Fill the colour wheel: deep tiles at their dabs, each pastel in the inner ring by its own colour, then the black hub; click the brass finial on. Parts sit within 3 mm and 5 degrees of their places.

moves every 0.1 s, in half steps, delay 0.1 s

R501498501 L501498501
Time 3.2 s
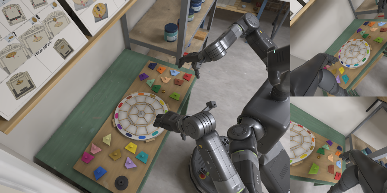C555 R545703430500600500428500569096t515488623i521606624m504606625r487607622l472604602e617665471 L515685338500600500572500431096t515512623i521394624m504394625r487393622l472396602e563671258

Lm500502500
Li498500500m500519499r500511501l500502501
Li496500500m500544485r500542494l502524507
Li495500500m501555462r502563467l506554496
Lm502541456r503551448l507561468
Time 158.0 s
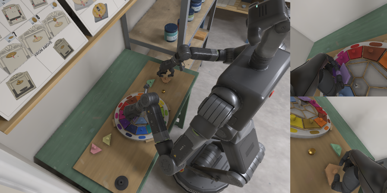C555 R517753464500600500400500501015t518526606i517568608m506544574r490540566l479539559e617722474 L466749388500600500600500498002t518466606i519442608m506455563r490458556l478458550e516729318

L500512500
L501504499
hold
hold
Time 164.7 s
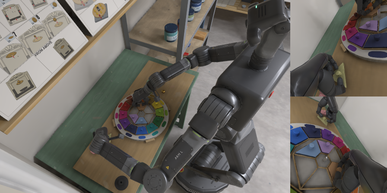C555 R477754410500600500401500484002t518534606i519557608m506545563r490542556l478542551e567702457 L431758359500600500529500404014t517473606i517432608m506456574r490460566l479461559e500701294

hold
hold
Rt500503499i500497499 Lt500495500i500505500
Rt500501500i500499500e494490503
Rt500499500i500501500 Li500505500
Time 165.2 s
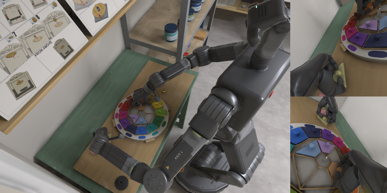C555 R477754410500600500401500484003t518534606i519558608m506545563r490542556l478542551e567702457 L431759359500600500529500404011t517471606i517435608m506456574r490460566l479461559e500702294

Rt500498500i500501500 Li501505500
Rt500497500i500502499 Lt500499500i500505500
Rt500496501i500503500 Lt501499500i501505500
R503498500t500492500i499510499m500499504r500500503l500498503 Lt500497500i500505500
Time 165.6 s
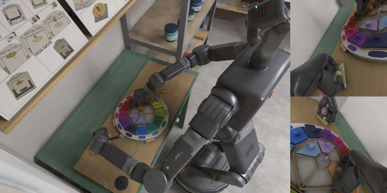C555 R477754410500600500401500484006t518531607i519560608m506545563r490542556l478542551e567701458 L431759359500600500529500404005t517468606i518440608m506456574r490460566l479461559e500702294

Rt500495500m500498507r500499503l500499503 Lt500498500i500501499
Rt500498499m500498508r500498507l501498506 Lt500499499i500502498
Ri499501500m500500506r500499505l500499504 Lt501497498i501505497m500500497r500500498l500499498
Rm500501504l500500503 Lt501495497i501507497r500500497l501500497
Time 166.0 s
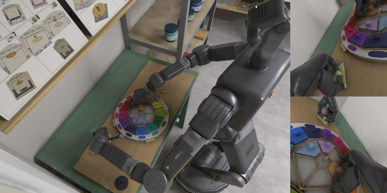C555 R477754410500600500401500484015t518526606i518569607m506543571r490540561l478540555e567701458 L431759359500600500529500404003t517467606i518442608m506456574r490460566l479461559e500702294

Rr500500502l500500502 Li501506497m500500497l501500497
R503490500i500499500m500500502r500500502e494488503 L503490500t500494497i501507497m500500497r500500497l501500497
R503480500r500500502e491478508 L503480500t500494498m500500497r500500497
R501464501r500500502l501500501e490470513 L510460507500498500500m500500497l500500498
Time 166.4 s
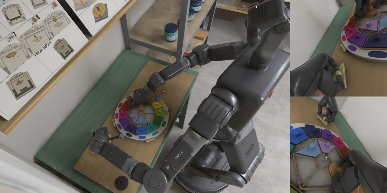C555 R477753410500600500401500484015t518526606i517568607m506543574r490540564l478540558e567701458 L431758359500600500529500404002t518466606i518443608m506456570r490460562l479461556e500702294

R503454500e486460517 L522442517500494500500m500500497r500500497l500500498
R506456511e491462523 L548436534500486500500
R512474530l500499501e507476530 L577440556499478499500m500500497r500499497l500499498
R524492564500498500500e528490545 L600456576500474500500
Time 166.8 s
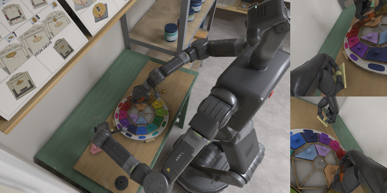C555 R477747410500600500401500484014t518526606i517568607m506543574r490540566l479540559e565694462 L435749362500600500534500406002t518466606i518443608m506456567r491460559l479461553e500697289

R536498599e549494567 L608476584500470500500m500500497e518520496
R546498632500498500500e566492581 L611494587500468500500m500499498r499499499l500499499e521550519
R548498643499498499500e574488581 L611500587501468499500e522570537
R547500642e576494568 L611498587501468499500e521582555
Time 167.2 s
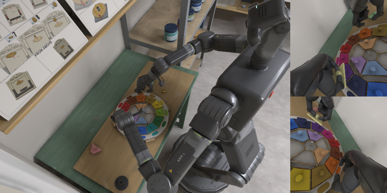C555 R484746432500600501402500483014t518526606i517568607m506543574r490540566l479539560e574692474 L458744379500600499553500415002t518466606i518443608m506456563r490458557l479459552e504700288

R543508629500498500500e569500553 L611498584501468499500r500499499l500499499e523590575
R535516598 L604500580500470500500
R522526568500498500500 L596508571500472500500
R514530537 L575518556500478500500
